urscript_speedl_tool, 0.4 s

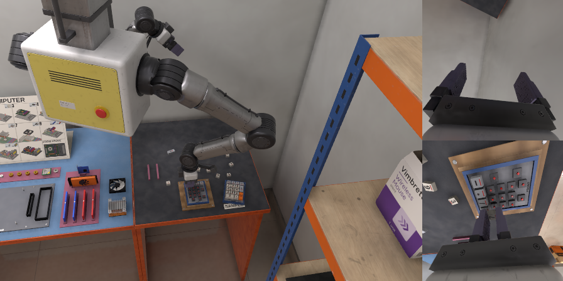R -13 1235 1000, 0 100 0, 19 0 -98, 15. L -100 781 1352, 61 74 28, -43 1 90, 94. Base. Camera 1298, 5 70 71, 100 -7 0

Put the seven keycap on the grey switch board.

speedl(in_tool([0.002, 0.008, 0.010, 0.00, 0.00, 0.02]), a=5) # right
rq_move(227) # right
speedl(in_tool([0.000, 0.000, 0.000, 0.00, 0.00, 0.00]), a=5) # left
rq_move(0) # left
set_base([0.000, 0.000, 0.000])
